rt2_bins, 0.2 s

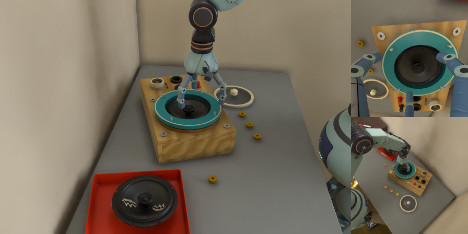R 491 78 164, 0 0 -100, 100 -7 0, 117, tips 0 -67 147, 58 33 147, -57 33 147. Base. Camera 318 918 688, 23 -78 -58, -96 -28 1

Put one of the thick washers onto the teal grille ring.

0 96 137 129 129 128 113 73 128 131 128 123 125 128 133 125 128 128 128 128
